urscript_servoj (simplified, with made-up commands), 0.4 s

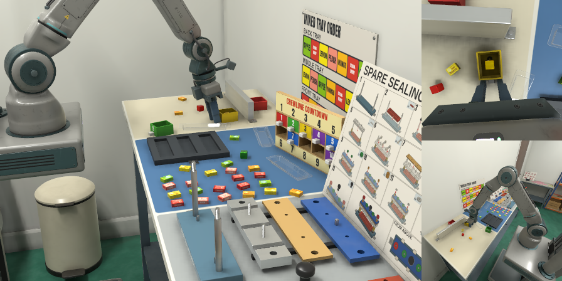R joints -13 37 0 112 -2 18 6, 566 110 15, 21 3 -98, 15 -99 0, 25. Torso joints 505. Base. Camera 206 -1472 558, 20 91 -36, 97 -22 -3
servoj([-0.2234, 0.6487, -0.0043, 1.9574, -0.0362, 0.3220, 0.1064])
rq_move(198)
set_torso([0.505])
set_base([0.000, 0.000, 0.0000])

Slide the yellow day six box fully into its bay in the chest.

servoj([-0.2290, 0.6485, -0.0096, 1.9582, -0.0340, 0.3215, 0.1146])
rq_move(209)
set_base([0.000, 0.000, -0.0003])
